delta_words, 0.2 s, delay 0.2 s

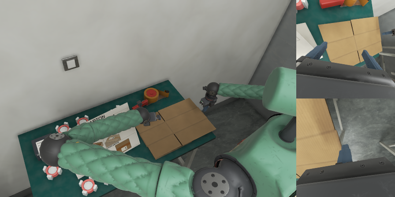R 467 1340 1077, -5 100 -3, 87 6 49, 0. L 69 1195 869, 26 83 49, 95 -30 0, 110. Base. Camera 1375, 4 75 65, 100 -5 0

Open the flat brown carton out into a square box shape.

R right 0 L right 15 down 77 near 37 tipnear 25 ccw 18 tipright 7
